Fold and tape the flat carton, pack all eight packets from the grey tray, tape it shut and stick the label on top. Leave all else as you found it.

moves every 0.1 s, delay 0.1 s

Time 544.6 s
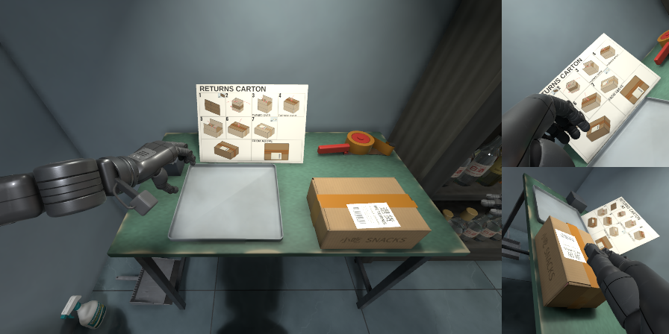C544 R644606305476596515418472550030t555604575i527644597m504654602r482645598l460623585e637553226 L459591339518591537461542418059t515490624i521416625m503416625r488416622l473413609e369551267 E503541

hold
hold
hold
hold
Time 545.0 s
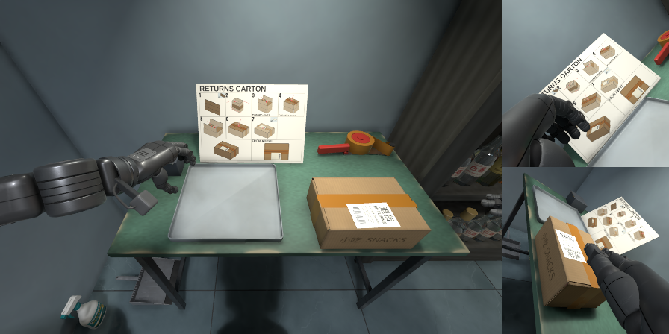C544 R644606305476596515418472550030t555604575i527644597m504654602r482645598l460623585e637553226 L459591339518591537461542418059t515490624i521416625m503416625r488416622l473413609e369551267 E503541

hold
hold
hold
hold
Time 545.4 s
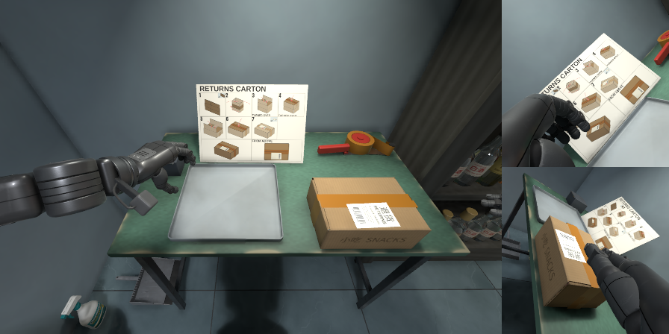C544 R644606305476596515418472550030t555604575i527644597m504654602r482645598l460623585e637553226 L459591339518591537461542418059t515490624i521416625m503416625r488416622l473413609e369551267 E503541

hold
hold
hold
hold
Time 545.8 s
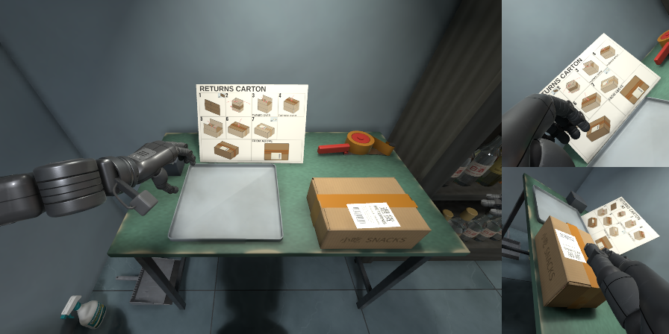C544 R644606305476596515418472550030t555604575i527644597m504654602r482645598l460623585e637553226 L459591339518591537461542418059t515490624i521416625m503416625r488416622l473413609e369551267 E503541

hold
hold
hold
hold
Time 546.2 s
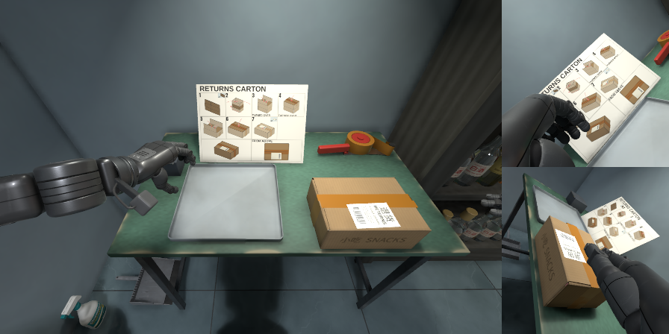C544 R644606305476596515418472550030t555604575i527644597m504654602r482645598l460623585e637553226 L459591339518591537461542418059t515490624i521416625m503416625r488416622l473413609e369551267 E503541

hold
hold
hold
hold
